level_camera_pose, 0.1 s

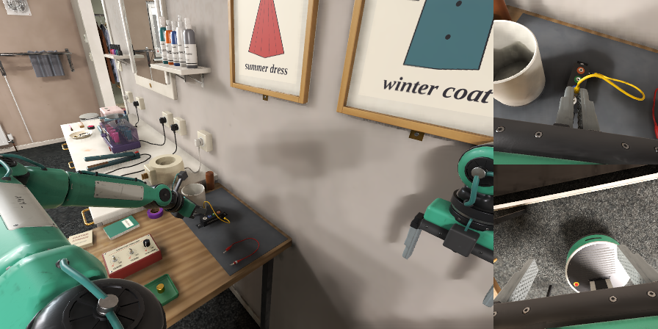R 349 365 300, 0 100 0, 61 0 -79, 110. L -166 561 735, 52 65 55, 72 1 -70, 7. Camera 632, 0 45 89, 100 0 0
R587591325500600500561500421110 L458640434552565555572501430007

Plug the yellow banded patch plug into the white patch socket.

L458642434552565555572501430000
